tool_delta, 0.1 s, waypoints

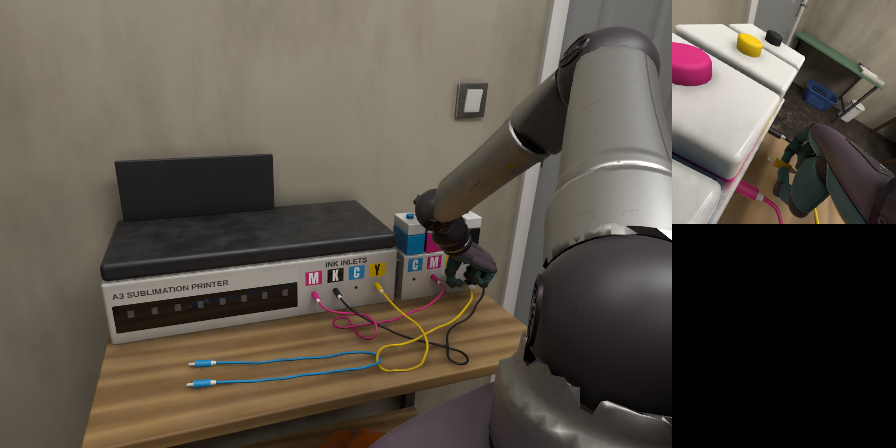R 276 456 845, -5 98 17, 95 0 30, 0, tips 17 36 106, 19 56 109, 7 45 62, -11 43 56, -22 42 51. Base. Camera 1296, 1 35 94, 100 -2 0

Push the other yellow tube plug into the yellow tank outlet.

R517499503t502518490i504482488m500500500r501499501l501499501 B500500501
